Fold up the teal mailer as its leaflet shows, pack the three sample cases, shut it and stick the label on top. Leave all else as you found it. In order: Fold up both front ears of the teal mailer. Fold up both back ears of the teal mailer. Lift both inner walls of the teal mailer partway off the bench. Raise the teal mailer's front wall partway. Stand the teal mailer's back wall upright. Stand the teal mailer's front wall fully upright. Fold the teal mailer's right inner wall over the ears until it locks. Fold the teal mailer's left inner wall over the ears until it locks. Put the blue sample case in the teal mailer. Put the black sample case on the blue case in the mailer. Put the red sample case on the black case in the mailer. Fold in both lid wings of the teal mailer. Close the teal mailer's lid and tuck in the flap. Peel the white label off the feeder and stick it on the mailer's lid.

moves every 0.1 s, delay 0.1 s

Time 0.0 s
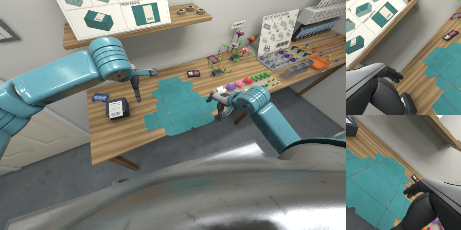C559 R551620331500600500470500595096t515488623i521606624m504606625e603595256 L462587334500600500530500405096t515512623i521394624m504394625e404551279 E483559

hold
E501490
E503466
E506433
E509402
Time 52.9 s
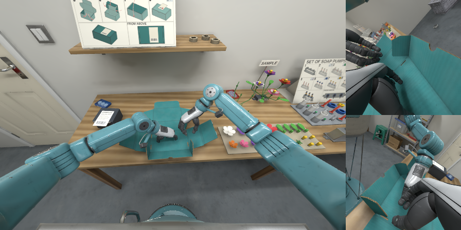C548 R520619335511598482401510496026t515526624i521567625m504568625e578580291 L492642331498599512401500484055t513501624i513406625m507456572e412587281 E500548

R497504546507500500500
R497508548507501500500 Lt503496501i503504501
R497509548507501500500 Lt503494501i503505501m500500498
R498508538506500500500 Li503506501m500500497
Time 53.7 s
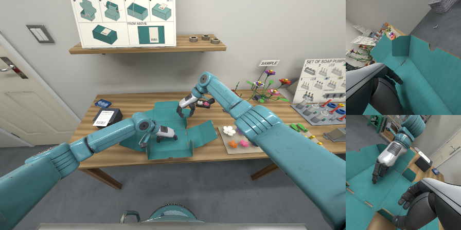C548 R518621361510599496401510498026t515527624i521567625m504568625e560566301 L492642331498599512401500484055t513501624i513406625m507456568e412587281 E500548

Li503505501
Lt503495501
R500502501 Lm500500501
hold
R500502501
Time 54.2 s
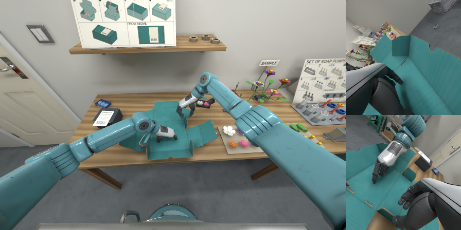C548 R519622360510599496401510498026t515527624i521567625m504568625e561566301 L492642331498599512401500484055t513501624i513406625m507456567e412587281 E500548

hold
R500501501
hold
R500502502501500500500
R498510506505499500500
R496519511509497500500
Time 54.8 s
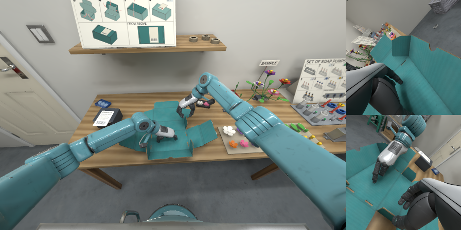C548 R519623361510599499401510498026t515527624i521567625m504568625e561567300 L492642331498599512401500484055t513501624i513406625m507456567e412587281 E500548

R496521509508497500500
R499518505505499499500
R501516502503501500500
R501515500502501500500
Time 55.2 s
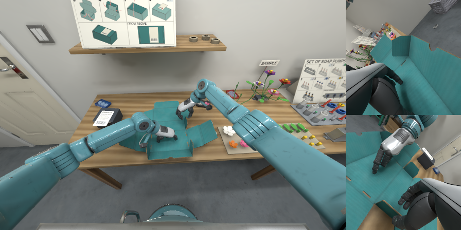C548 R518630364511599508401511497026t515527624i521567625m504568625e560570299 L492642331498599512401500484055t513501624i513406625m507456567e412587281 E500548

R501511500
R500504501501500500500
hold
hold
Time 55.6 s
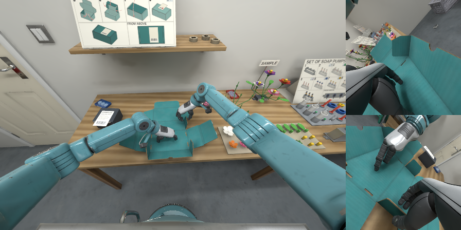C548 R518633364510599509401511497026t515527624i521567625m504568625e561572298 L492642331498599512401500484055t513501624i513406625m507456567e412587281 E500548

hold
Rt500505500i500496500m500495500 L495517496498501499500
L495517496498501498500
Rt500505500i500496500m500495500
Rt500505500i500496500m500495500 Li502503501m500500501
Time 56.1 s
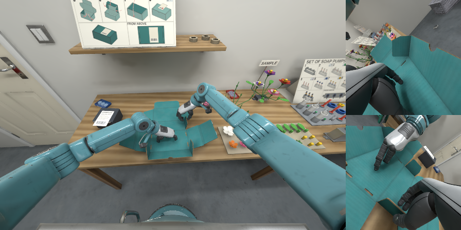C548 R518633364510599509401511497017t515531624i521563625m504563625e561572298 L492642331499599512401501484055t512501624i514407625m507456567e412587281 E500548

Rt500504500i500496500m500495500 Lt503496501
Rt500504500i500496500m500495500
Rt500505500i500495500m500495500 Lt503493501i502506501
Rt500505500i500495500m500495500 Lt503489501i502510501m500500498
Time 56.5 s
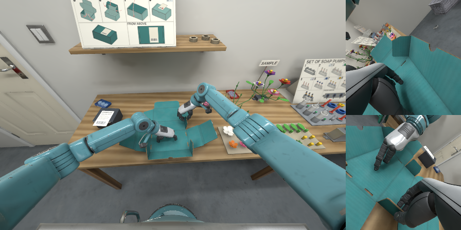C548 R518633364510599509401511497006t515536625i521558625m504557625e561572298 L492642331499599512401501484054t512501624i514407626m507456568e412587281 E500548

Rt500505500i500495500m500495500 Lt503487501i502512501m500500497
Rt500502500i500495500m500497500
Rt500503499i500497500m501499499 L495517497t503488501i502510501m500500497
Rt502518493i499491496m501494497 Lt504490501i502508501m500499498
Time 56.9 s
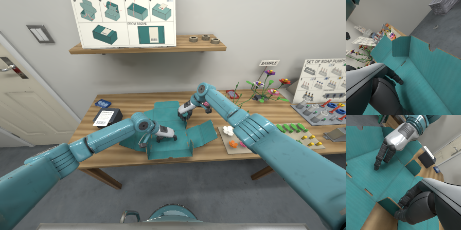C548 R518633364510599509401511497001t515538625i521553626m504554626e561572298 L492642331499599512401501485053t512500624i514408626m507456565e412587281 E500548

Rt504532484i498483490m501489494 Lt503492501i501506501m500499498
Rt506541476i498476486m501485492 L495517497499501498500t503494501i501504501m500499500
Rt506539477 L495517497499501497500t503495501i501503500m500500502
Lt503494501
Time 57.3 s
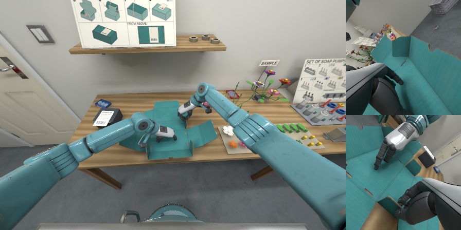C548 R518633363510599509401511497000t514541624i521552624m501553625e561572298 L492641331500599512401502485053t512500624i514410626m507455564e412587280 E500548

R500501502 Lt503492501i501504500
Lt504494501i501502500
Lt504496501i501501501m500501501
Li501500500m500501502
Lt504498501i501499500m500501503
L495518498499501495500i500498500m500500503
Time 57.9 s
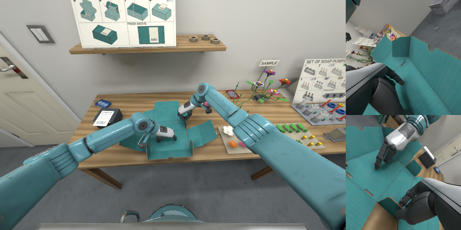C548 R518633363510599509401510497000t514541624i521552624m501554625e561572298 L492641331500599512401502485052t512500624i515410626m507456567e412587281 E500548

L494517498500501494500t503499500m500500503
L493518498t504499500i500497499m500500506
Rm504485491 L494518497499501495500
Lt504500501
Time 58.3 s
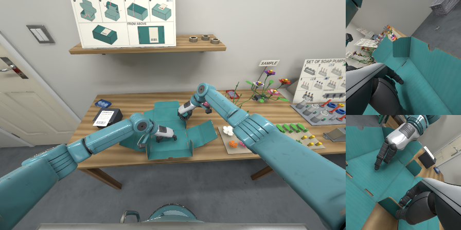C548 R518633364510599509401510497000t514541624i521552624m502554625e560572298 L491641331502599513401504485054t512501624i515407625m507457573e411587280 E500548

Lt505500501i500499500
Lt506500501
L500501501500500500500
Lt506500501
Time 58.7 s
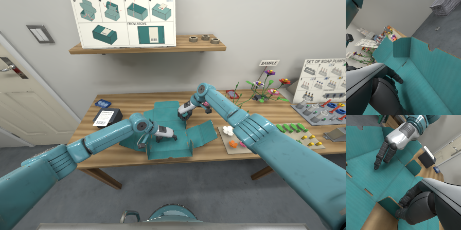C548 R518633363510599509401510497000t515541624i521552624m505553625e561572298 L491641331500599513401502485053t514499624i515406625m507456574e411587280 E500548

R500501501500500500500 Lt505501500
Lt499500500
hold
L499502500
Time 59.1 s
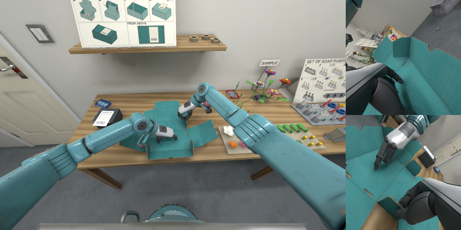C548 R518633363510599509401510497000t515541624i521552624m505553625e561572298 L492641331502599513401504485055t516501624i515406625m507456574e411587279 E500548

L497508499499500497500t499499500
R500502499 L495517497498500495500
R501502499 L494521496498500496500t499498500
R501503500499501499500 L493522497
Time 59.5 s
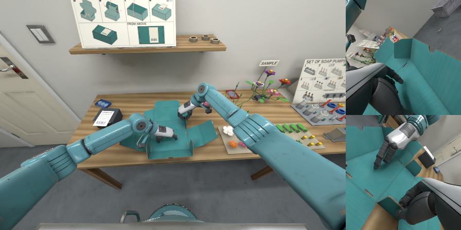C548 R518633364510599510401510497000t515541624i521552624m505553625e561572298 L492641331505599512401507485057t514503624i515406625m507456574e410588279 E500548

R500503501 L493522497499501497500t501497501
L494521498t502497501
hold
R500502500499500500500 Lt502497501
R500499497497499500500 Lt502497501
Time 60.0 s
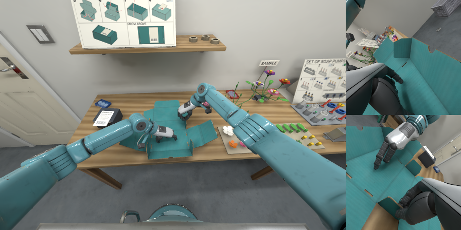C548 R518633364511599509401511498000t515541624i521552624m505553625e561572298 L491641331503599512401505484056t514502624i515406625m507456574e411587280 E500548

R499495494495498500500 Lt502496501
R499493492493498499500 Lt502496501
R499493491493498499500
R499493492494498500500
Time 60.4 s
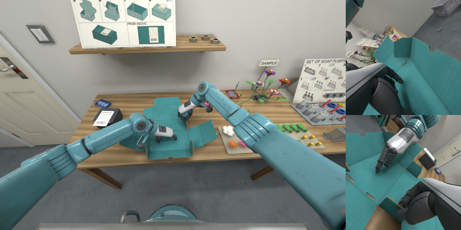C548 R518631361511599503401511495000t515541624i521552625m505553624e560571299 L491641331503599512401505484056t515502624i515406625m507456574e411587280 E500548

R500494492496498500500
R499494492503498501500 Lt501496502
R499494490511498501500m500487493 Lt501495502
R499495488516499502500
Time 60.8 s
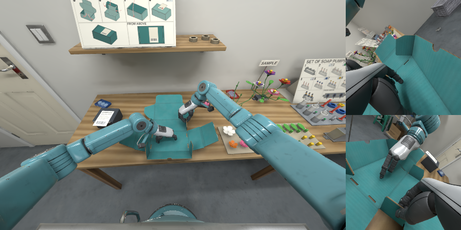C548 R519629357511599505401511492000t515541624i521553625m505552624e568577295 L491641331503599512401505484056t516502624i515406625m507456574e411587280 E500548

R499497487518499502500
R498498487518500502500
R498499487518500502500
R499502486519499502500 Lt499494500
